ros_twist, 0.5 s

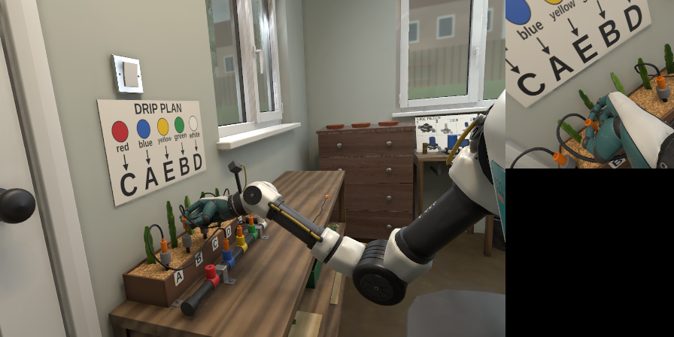R 719 -225 142, 50 78 -38, 85 -53 2, 1, tips 16 35 106, 19 57 109, 6 45 62, -10 44 56, -23 42 51. Base. Camera 191 327 409, 48 -86 -18, -88 -47 -8

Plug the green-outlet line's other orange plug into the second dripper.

twist: {linear: {x: 0.005, y: 0.005, z: -0.028}, angular: {x: 0.12, y: 0.18, z: 0.00}}
gripper: {position: 0.000}
thumb: {thumb_x: 0.000, thumb_y: 0.000, thumb_z: 0.000}
index: {index_x: 0.000, index_y: 0.000, index_z: 0.000}
middle: {middle_x: 0.000, middle_y: 0.000, middle_z: 0.000}
ring: {ring_x: 0.000, ring_y: 0.000, ring_z: 0.000}
little: {little_x: 0.000, little_y: 0.000, little_z: 0.000}
cmd_vel: {linear: {x: 0.000, y: 0.000}, angular: {z: 0.000}}
